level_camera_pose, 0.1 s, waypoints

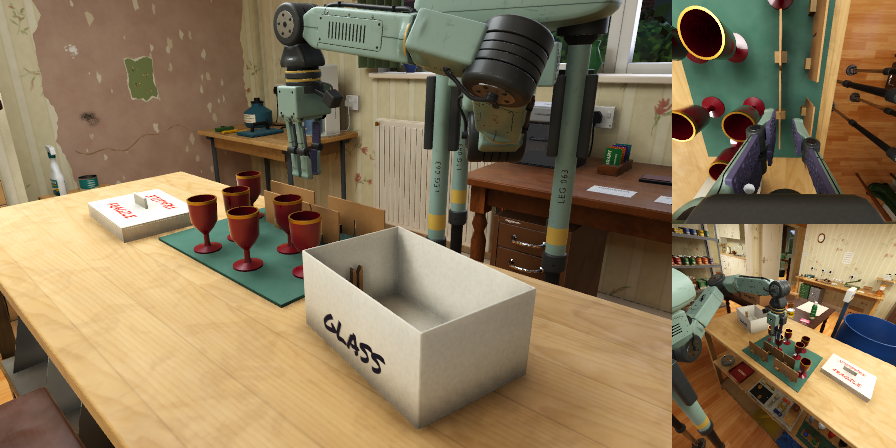R -57 201 884, 1 100 0, 71 -1 71, 21. Base. Camera 1208, -1 34 94, 100 3 0
R486550471501600500571499571021 B500500500

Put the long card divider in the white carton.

R480551474500600500571500570021
